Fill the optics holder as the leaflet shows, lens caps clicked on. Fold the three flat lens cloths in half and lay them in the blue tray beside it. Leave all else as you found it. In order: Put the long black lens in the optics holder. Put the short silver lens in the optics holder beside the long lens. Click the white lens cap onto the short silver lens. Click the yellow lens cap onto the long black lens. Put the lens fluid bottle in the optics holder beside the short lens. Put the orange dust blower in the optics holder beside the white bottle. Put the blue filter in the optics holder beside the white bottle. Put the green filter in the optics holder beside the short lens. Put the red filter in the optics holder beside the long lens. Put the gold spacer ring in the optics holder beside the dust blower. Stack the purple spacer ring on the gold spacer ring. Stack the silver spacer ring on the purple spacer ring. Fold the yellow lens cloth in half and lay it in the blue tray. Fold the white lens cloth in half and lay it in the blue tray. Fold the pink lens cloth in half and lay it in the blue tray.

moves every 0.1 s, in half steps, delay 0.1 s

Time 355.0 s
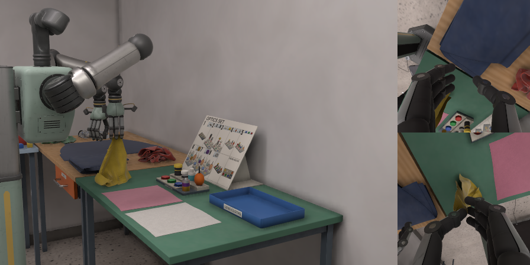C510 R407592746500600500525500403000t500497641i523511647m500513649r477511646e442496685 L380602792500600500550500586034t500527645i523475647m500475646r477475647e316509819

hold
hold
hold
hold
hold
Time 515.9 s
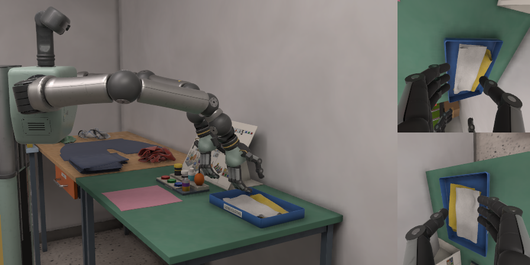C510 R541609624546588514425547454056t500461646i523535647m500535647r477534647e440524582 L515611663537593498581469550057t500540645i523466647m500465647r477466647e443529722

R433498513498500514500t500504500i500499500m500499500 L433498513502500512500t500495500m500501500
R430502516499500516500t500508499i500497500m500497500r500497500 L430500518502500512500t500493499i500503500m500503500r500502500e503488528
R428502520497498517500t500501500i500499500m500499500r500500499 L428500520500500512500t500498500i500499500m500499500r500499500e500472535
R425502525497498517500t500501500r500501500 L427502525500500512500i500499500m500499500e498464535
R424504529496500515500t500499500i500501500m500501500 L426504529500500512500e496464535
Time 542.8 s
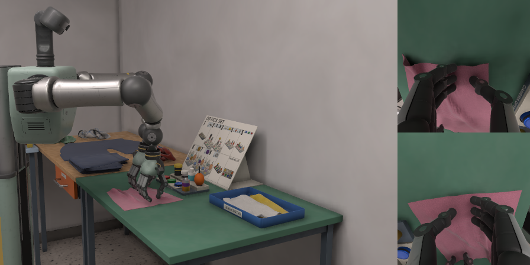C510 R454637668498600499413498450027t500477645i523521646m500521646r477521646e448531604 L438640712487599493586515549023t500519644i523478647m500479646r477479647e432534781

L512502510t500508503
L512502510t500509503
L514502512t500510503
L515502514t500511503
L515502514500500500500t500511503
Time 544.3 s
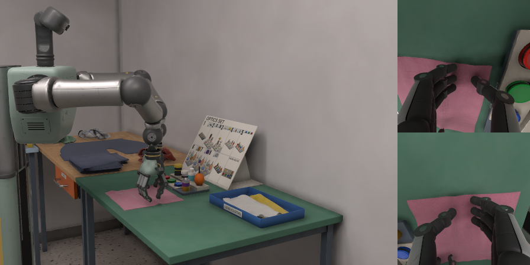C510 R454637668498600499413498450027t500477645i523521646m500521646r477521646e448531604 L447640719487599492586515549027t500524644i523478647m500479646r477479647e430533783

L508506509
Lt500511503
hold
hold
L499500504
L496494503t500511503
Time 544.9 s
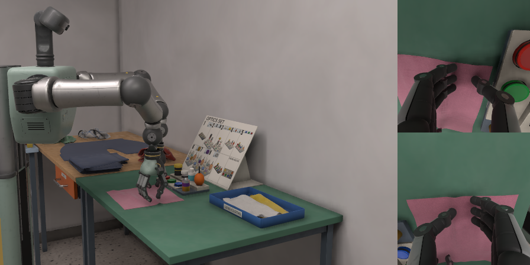C510 R454637668498600499413498450027t500477645i523521646m500521646r477521646e448531604 L449640719487599492586515549028t500524645i523478647m500479646r477479647e430532784

R498500500 L496488501t500509502e500490500
R498500500 L493486497t500505501e501488496
R498500500500502500500e501498504 L487488494t500496499
Re501494506 L482494491502500498500t500492498
R498500498 L480498489501502496500t500491498
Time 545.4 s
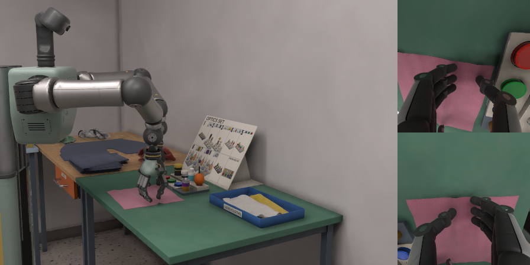C510 R454637669498600499413498451027t500477645i523521646m500521646r477521646e448531604 L447637719487599493586515549034t500531647i523478647m500479646r477479647e430530784

L480498489501502496500
R498502500500502500500 L476498488503502495500
L475498486503502493500
R498500498502502500500 L473500484503502493500
R498500498 L471500485503502495500
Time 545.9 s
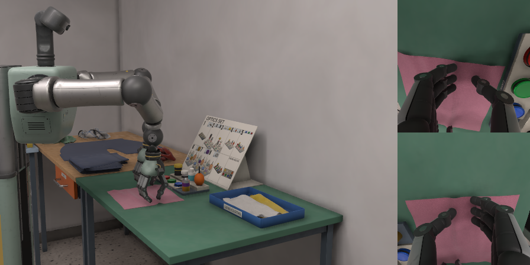C510 R454638669498600499412498452027t500477645i523521646m500521646r477521646e448531604 L441637716492600495587510548027t500524645i523478647m500479646r477479647e431530782

R498502500500502500500 L473498484503502495500
L475498486503502493500
L476498488503502493500
L476498490503502495500
R498500500500502500500 L480498489503502495500
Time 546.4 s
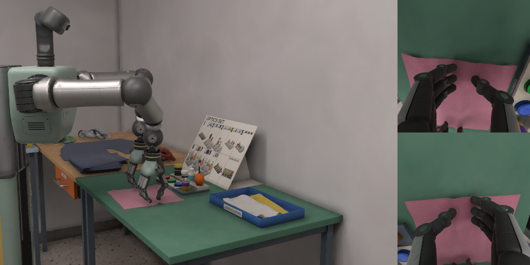C510 R454638669498600499412498453027t500477645i523521646m500521646r477521646e448532604 L435637712497600498589504546027t500524645i523478647m500479646r477479647e433531778

L484500491
L491504495
R498500498 L496508499
hold
hold
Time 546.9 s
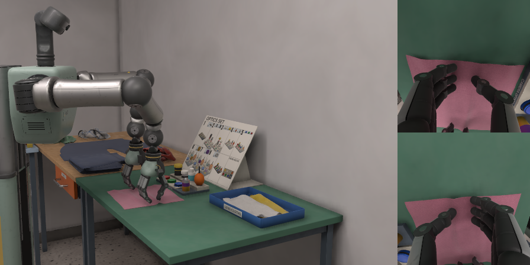C510 R454638669498600499411498454027t500477645i523521646m500521646r477521646e448532604 L432638711498600499589502546027t500524645i523478647m500479646r477479647e434532777

hold
R496502501 L500502500
R496506501 L502506502
R498508500 L500508502
R498508498 L500508500
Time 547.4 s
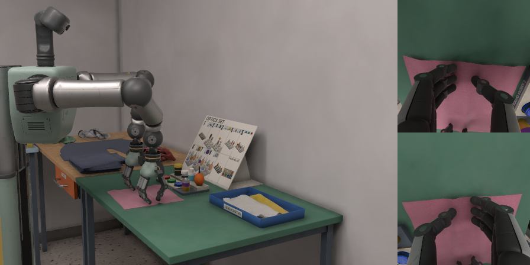C510 R454640669498600499411498454027t500477645i523521646m500521646r477521646e448533605 L433640711498600499589502546027t500524645i523478647m500479646r477479647e434533777

R498506498 L500506498
L498504498
R498504498
L498504498
R498504498 L498504498500500500500
hold
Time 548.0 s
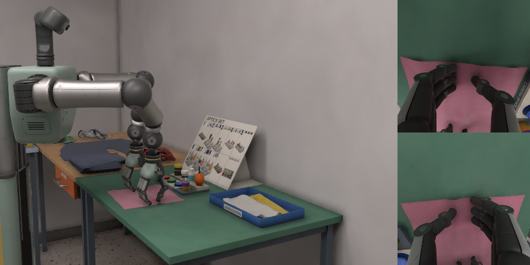C510 R454640669499600499411498454026t500477645i523521646m500521646r477521646e448533605 L433640712499600499589502546027t500524645i523478647m500479646r477479647e434533776

hold
R498504498500500500500t500503500i500497500m500498500r500497500 L498504498500500500500t500496500i500504500m500503500r500504500
Rt500504500i500496500m500496500r500496500 Lt500495500i500505500m500504500r500505500
Lm500504500r500505500
Rt500502500i500495500m500496500r500496500 Lt500498500i500501500m500500501r500501500
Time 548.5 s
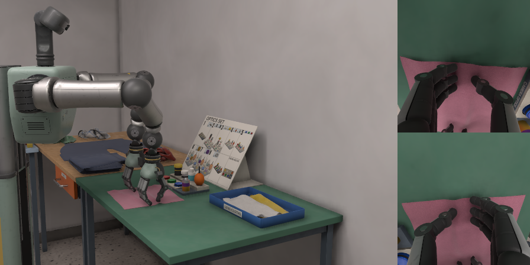C510 R454640669499600500411499454022t500478645i523519646m500518646r477518646e448533605 L433640711499600499589501546023t500523645i523479647m500482646r477482647e435533776

Rt500504499i500499500m500499500r500499500 Lt500490497i500506498m500503499r500504499
Rt500512496i500495498m500496498r500495498 Lt500482493i500511496m500508497r500508497
Rt500520492i500490497m500492497r500492497 Lt500477490i500513496m500511496r500510496
R496502499500500500500t500520492i500489497m500491497r500491497 Lt500482492i500510497r500509497
Rm500493498r500493498 Lt500490496i500507499m500506499r500507498
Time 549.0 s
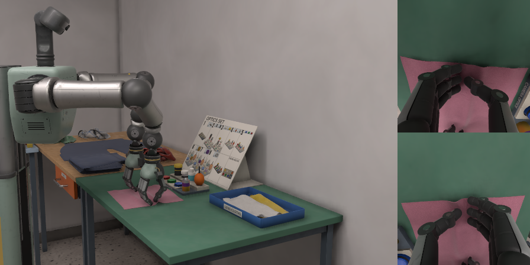C510 R454641669499600499411499454001t500493640i523512645m500511644r477510644e448533605 L433641711499600499589501546000t500504638i523491643m500490644r477492643e435534776

Rt500508497i500493498m500494499r500495499 Lt500513507i500494503m500494503r500493503
Rt500501501i500498500m500495500r500498501
Rt500496504i500501502m500498501r500501502 Lm500493503
R498500498t500494505i500503502m500499501r500503502 Li500494502m500493503r500495502
Rt500494504 Lt500506502i500495502
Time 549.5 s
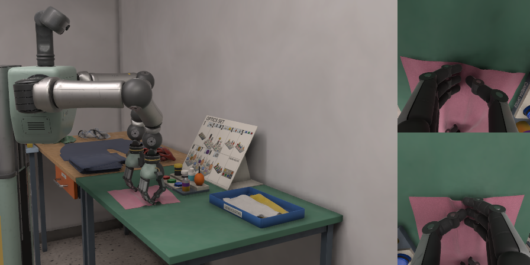C510 R454641669499600499411499454000t500495640i523508645m500509645r477507645e448533605 L433641711499600499589501546009t500513644i523487646m500487646r477486646e435533776

R498498500i500501501r500501501 L498500500t500506502m500494502r500497501
Rt500498501 L498500498t500506502i500496502m500494502r500497501
L498500498t500504501i500496502m500494502r500497501
R498500498m500499500r500499500 Li500496502
Ri500499500 Li500496501
Rt500499501i500500501 Lt500503501
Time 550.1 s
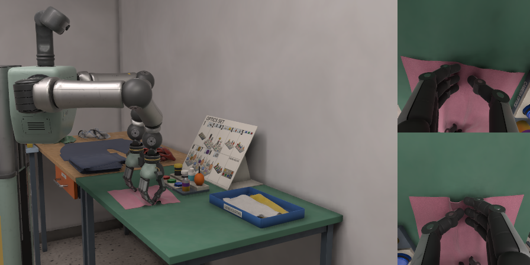C510 R454641669499600499411499454000t500492642i523508645m500509646r477508646e448533605 L433640711499600499589501546016t500518645i523485647m500484647r477484647e434533776

Rm500500501r500500501 Lt500501500i500496501m500495501
R500496500t500495502i500504501m500504501r500504501 L496498499t500503500i500492501m500491501r500495500
R500490500t500487502i500513501m500513501r500513501 L496492499t500506499i500488500m500487500r500491499
R498486500t500479502i500520501m500520501r500520501 L498486498t500509500i500484500m500484500r500490500
R498484498t500480501i500519500m500518500r500519500 L500484500t500511500i500489499m500491499r500490500
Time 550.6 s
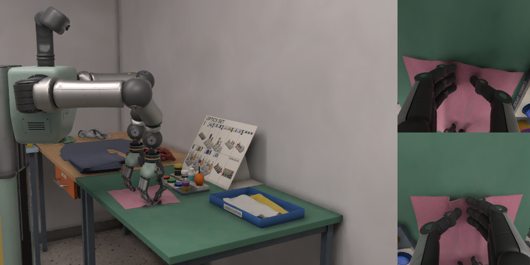C510 R454639669499600499411499454020t500481645i523519647m500519647r477519647e448532604 L433639711499600499589502546034t500524645i523473647m500472647r477476646e434532777

R498488498i500512500r500512500 L498488498t500509500i500495499m500496499r500493500
R495494497 Lm500500499
R491498495498500502500 L493498497498500502500i500501500m500501500
R489498494 L493498497
R489496494498500502500 L493498497498500502500
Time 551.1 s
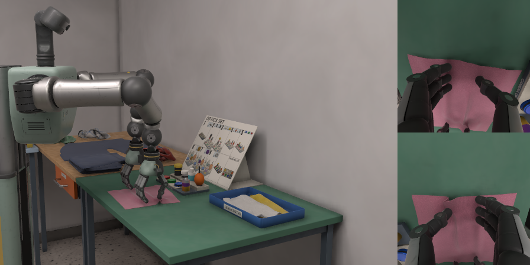C510 R453638668498600499411498454045t500468645i523531647m500530647r477531647e448532604 L432637711498600498589503546046t500532645i523469647m500469647r477469647e434532777

R489496494499500504500 L491498495499500504500
R489496494499500504500 L491496495
R489498494498500502500 L493496495498500502500
R489498494498500502500 L493498497498500502500
R489498494498500502500 L493498497498500502500
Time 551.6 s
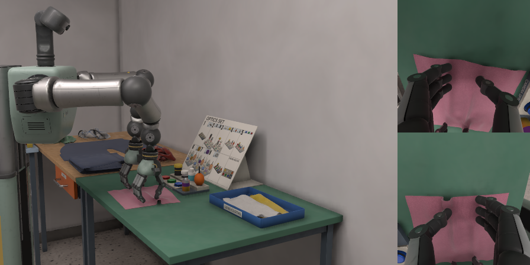C510 R450637667495600497412494454045t500467645i523531647m500531647r477531647e447531603 L431637710495600497589506546046t500532645i523469647m500469647r477469647e434532778

R489496494498500502500 L495498497498500502500
R491496495498500502500 L495498497
R493498497 L496498499500500502500
hold
hold
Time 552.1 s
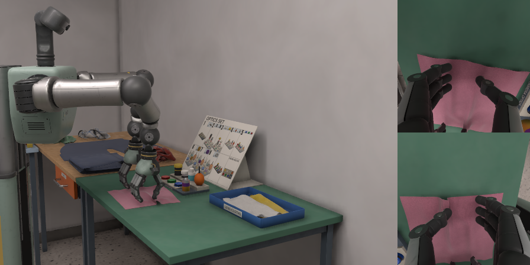C510 R448637666494600496412493454045t500467645i523531647m500531647r477531647e447531603 L430637710493600496588508546046t500532645i523469647m500469647r477469647e434532778

R502500500500502500500t500501500i500499500m500499500r500499500
R506500501t500505500i500496500m500496500r500495500 L500498500500502498500
R509498503502502498500t500508500i500492500m500492500r500492500 L502498500
R509498505t500511500i500490500m500490500r500490500 L502498502
R511500504501504496500t500506500i500495500m500495500r500495500 L502498502502500498500
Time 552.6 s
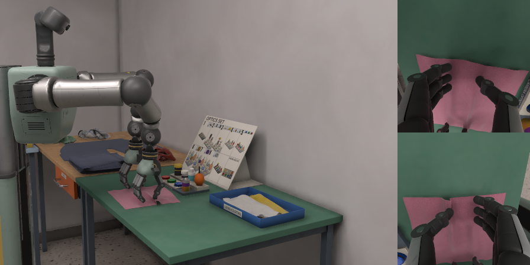C510 R450637667494600497411494455032t500474645i523524647m500524647r477524647e447531603 L430637710494600496589507545046t500532645i523469647m500469647r477469647e434532778

R513500504501504496500t500506500i500495500m500495500r500494500 L502498502
R513500504501504496500t500504499i500498500m500498500r500498500 L502498502502502498500
R513500506502504498500t500510497i500494499m500495499r500495499 L502498502
R511500506502502498500t500502500i500498500m500498500r500499500 L502498502502502498500
R511498504501502496500t500506498i500497499m500497499r500496499 L502498502
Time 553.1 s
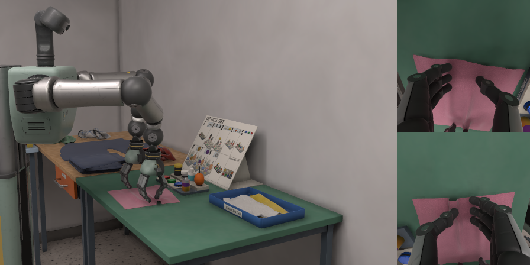C510 R454637668497600498409497458017t500483644i523518646m500518646r477518646e448532604 L432636711496600498590505544046t500532645i523469647m500469647r477469647e434531777

R509498503501502496500t500497501i500501500m500500501r500501500 L502498502
R507500503502502498500r500501500 L505498503502502498500
R502504502
R498510500 L502498502
R498512498 L502498502500502498500
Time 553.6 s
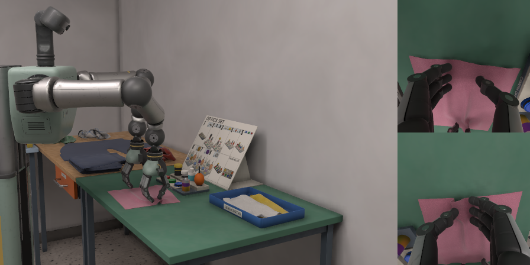C510 R456638669499600499409499459020t500481645i523518646m500518647r477518646e448533604 L433636711497600499590504543046t500532645i523469647m500469647r477469647e434531777

R498510498 L502498502
R498510498 L502498502502500498500
R498508498 L502498502502500498500
R498506498 L502498500
R498506498m500500499 L502498500
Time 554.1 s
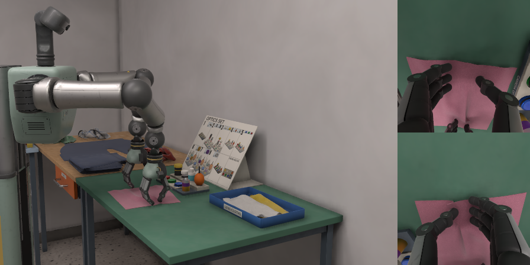C510 R456640669499600499409499459020t500481644i523518646m500518647r477518646e448534605 L434636712498600499591502542046t500532645i523469647m500469647r477469647e434531778

hold
Rt500499501
hold
hold
R495504497497500507500t500493501i500504500m500504500r500504500
R493504495494500513500t500488501i500507500m500508500r500508500
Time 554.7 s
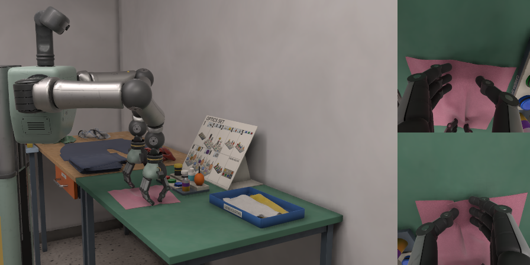C510 R456640669498600499409498459020t500481644i523519646m500519646r477519646e448534605 L434636712498600499591502542046t500532645i523469647m500469647r477469647e434531778

R493502495493500517500t500483501i500510500m500511500r500510500
R493502495493500517500t500479500i500511500m500511500r500511500
R493502497493500515500t500479500m500508500r500508500
R495502497494502515500t500480501i500505500
R493502497t500482501
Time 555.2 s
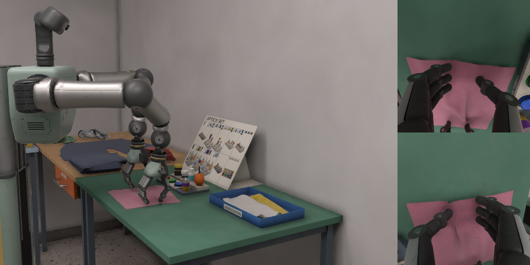C510 R454639668484599493410483460047t500468643i523532646m500532646r477532646e448534610 L434636712498600499591502542046t500532645i523469647m500469647r477469647e434531778

R491504495499500504500t500484502
R489504494t500485502
R487504494t500487502
R487506494
R487506494t500492502
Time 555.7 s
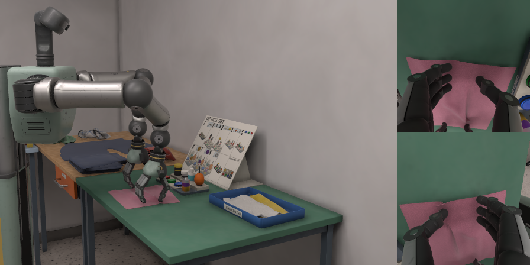C510 R452639667484598493410483460056t500458644i523533646m500533646r477533646e448534608 L434636712498600499591502542046t500532645i523469647m500469647r477469647e434531778

R487508494t500495502
R487508494t500498501
R486510492t500501501
R486510492t500505501
R485510493t500508501
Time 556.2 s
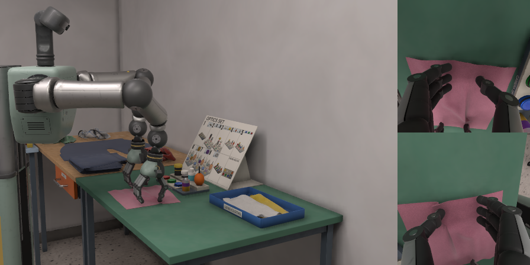C510 R450638666485599494410484460062t500453646i523533646m500533646r477533646e448534606 L434636712498600499591502542046t500532645i523469647m500469647r477469647e434531778

R482510491t500511500
R482510491t500514500
R482508491t500516500e501502506
R482508491t500516499
R484508491t500516499
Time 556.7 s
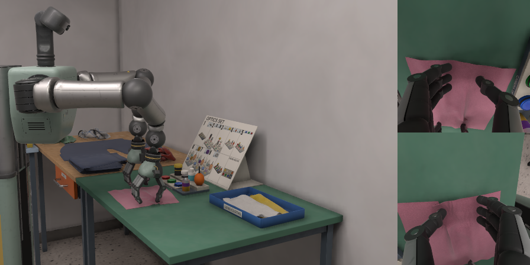C510 R448639666485599494410484460056t500459646i523533646m500533646r477533646e448533605 L434636712498600499591502542046t500532645i523469647m500469647r477469647e434531778

Rt500515498
Rt500513498
hold
hold
Rt500503500
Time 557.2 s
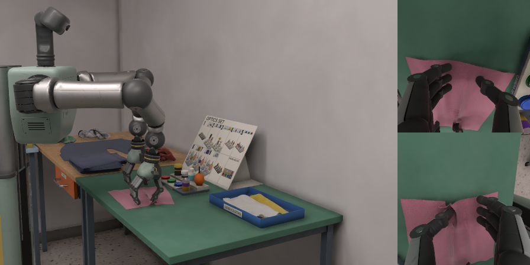C510 R447639665483598493410482460042t500472644i523533646m500533646r477533646e448534605 L434636712498600499591502542046t500532645i523469647m500469647r477469647e434531778

Rt500500501
Rt500503500i500497500m500497500r500497500
R498502498500500498500t500505500i500494500m500494500r500494500
R500504500t500508500i500491500m500491500r500490500
R500504500502500498500t500511500i500489500m500489500r500489500
R500504498502500498500t500506500i500488500m500489500r500488500
R500504498502500498500t500504500i500490500m500490500r500495500
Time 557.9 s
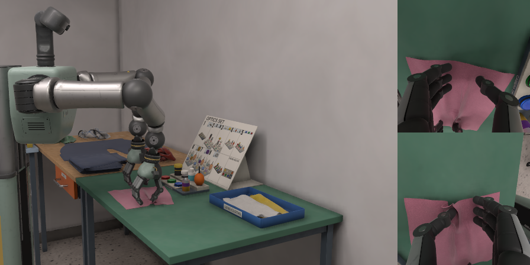C510 R448640665485599494410484460026t500478645i523523647m500522646r477522647e448534605 L434636712498600499591502542046t500532645i523469647m500469647r477469647e434531778

R500504498502500498500t500505500i500495500m500496500r500495500
R500504498501500496500t500501500i500499500m500501500r500499500
R500504500t500507498i500497499m500498499r500495499
R502504500502500498500t500514494i500493497m500493497r500492497
R502504500501500496500t500520491i500490496m500489496r500489496
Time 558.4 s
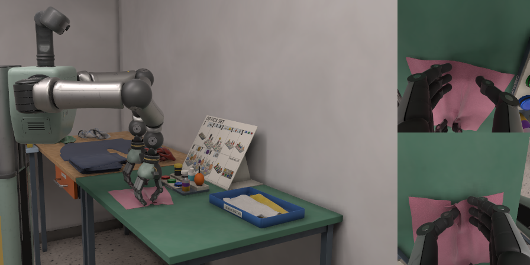C510 R449640666489599495409488460015t500483644i523515646m500516646r477515646e448534604 L434636712498600499591502542046t500532645i523469647m500469647r477469647e434531778

R502502500501500496500i500492497m500491497r500491497
R500500502501500496500t500492505i500505503m500504503r500505503
R500498500503500493500t500488506
R500498500503500493500t500486507m500504503
R500500500503502493500t500489504m500502501r500504501
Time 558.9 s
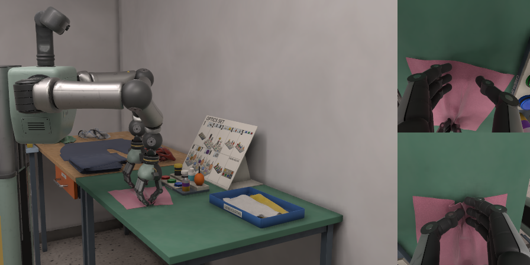C510 R450641666493600497409492459006t500489643i523513646m500514646r477513646e448534603 L434636712498600499591502542046t500532645i523469647m500469647r477469647e434531778

R500502500503502493500t500490503i500501500r500501500
R500504500503500493500t500490503
R502504500503500495500t500490503
Rt500490503
Rt500490503
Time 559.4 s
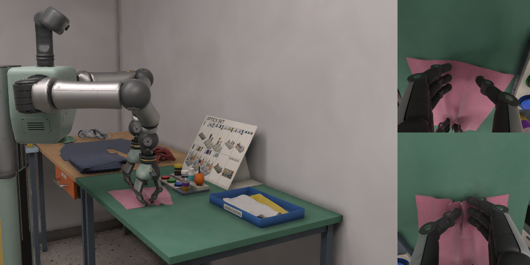C510 R450640666498600499409498460012t500486644i523515647m500515647r477515647e447534601 L434636712498600499591502542046t500532645i523469647m500469647r477469647e434531778

hold
Rt500490503
Rt500510498i500497500m500488495r500497500
hold
Rm500489495
Rm500489495
hold
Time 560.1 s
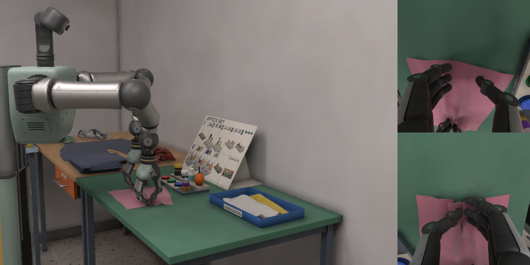C510 R450640666498600500409498459000t500490644i523512647m500508644r477515647e447534601 L434636712498600499591502542046t500532645i523469647m500469647r477469647e434531778

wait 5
R500500500 L498498498
R500496500500500498500 L496496499
R502492502 L495496497
R500486502500498498500 L493496497
R500484500 L493496497
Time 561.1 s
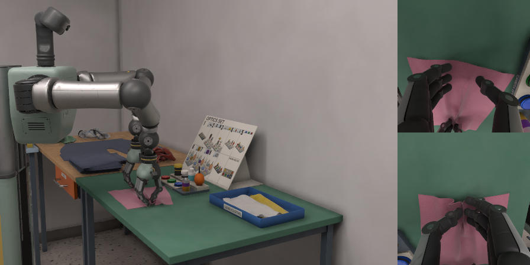C510 R451639666498600499409498459000t500490644i523512647m500508644r477512647e447533601 L434636712498600499591502542046t500532645i523469647m500469647r477469647e434530777

R500482500 L493494497
R502482502500498500500 L493494495
R502482502 L493496495
R502482502 L493496497500498500500
R502482502500498500500 L493496497
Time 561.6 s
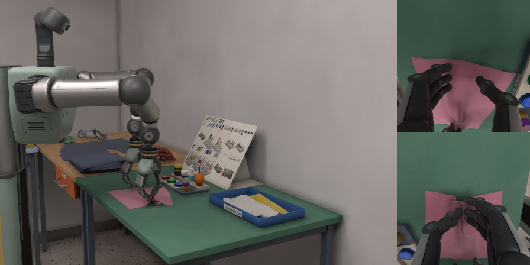C510 R452635667499600499409498458000t500490644i523512647m500508644r477512647e447530601 L432635711498600499590502543046t500532645i523469647m500469647r477469647e434530777

R502484502 L493496497
R500486502 L493496497
R500488500 L495496497
R500490500 L495496497
hold
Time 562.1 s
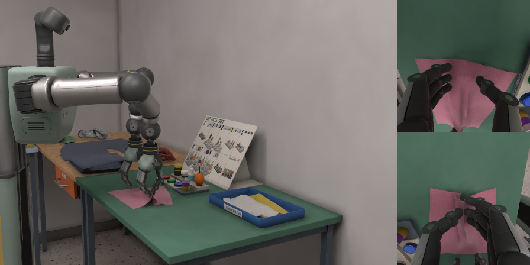C510 R452631667498600499410498457000t500490644i523512647m500508644r477512647e447528601 L432634710498600499590502543046t500532645i523469647m500469647r477469647e434530776

hold
hold
L498502500500500502500
L498502498499500504500
L498504498495500507500
L500504498495500509500
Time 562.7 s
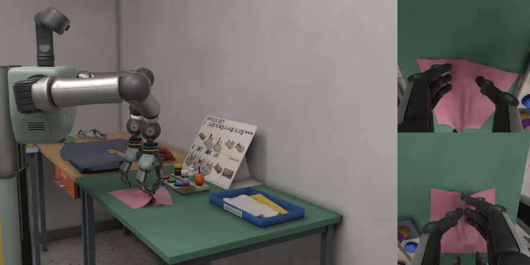C510 R452631667498600499410498457000t500490644i523512647m500508644r477512647e447528601 L431634710495600498590505543046t500532645i523469647m500469647r477469647e434530777

L500504498495500509500
L499504496495502509500
L498506498496502511500
L498504498495500509500
L498504498495500507500e497500507
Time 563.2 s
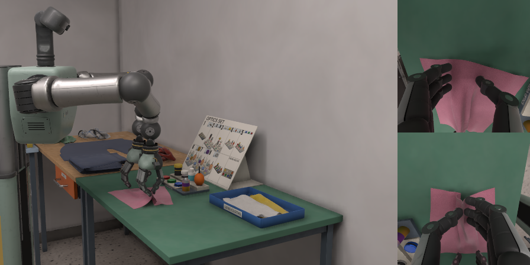C510 R452631667498600499410498457000t500490644i523512647m500507644r477512647e447528601 L431636709486599494590515542046t500532645i523469647m500469647r477469647e433533780

L498504498497500507500
L498506498499502504500
L498510498
L498512500
L498510500
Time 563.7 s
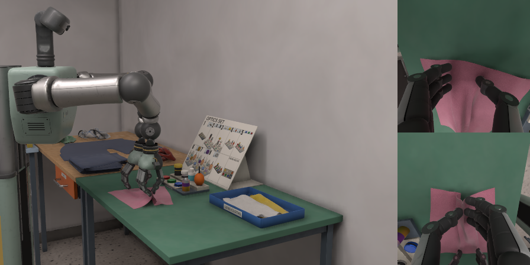C510 R452631667498600499410498457000t500490644i523512647m500507644r477512647e447528601 L431639709483598492589519541046t500532645i523469647m500469647r477469647e433534780

L498506498
L498506498
L495506497
L493504495
L491504495t500502501
